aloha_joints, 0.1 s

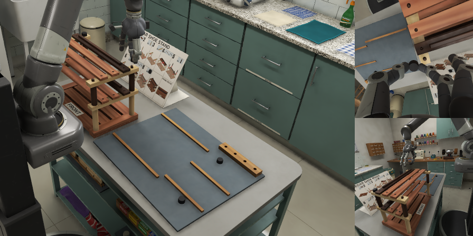R joints -7 22 16 98 -27 71 -61, 564 187 367, 0 -1 -100, 38 93 -1, 21, tips 0 -24 175, 30 94 176, 0 21 177, -30 97 176. Torso joints 873. Base. Camera -329 -988 1131, 57 57 -59, 74 -67 8
[-0.130, 0.385, 0.286, 1.719, -0.479, 1.248, -1.067, 0.14, 0.000, -0.024, 0.175, 0.030, 0.094, 0.176, 0.000, 0.021, 0.177, -0.030, 0.097, 0.176, 0.873, 0.000, 0.000, 0.000]

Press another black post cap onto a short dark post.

[-0.202, 0.388, 0.310, 1.717, -0.475, 1.247, -0.968, 0.04, 0.000, -0.010, 0.170, 0.030, 0.094, 0.176, 0.000, -0.001, 0.169, -0.030, 0.098, 0.175, 0.873, 0.000, 0.000, 0.000]
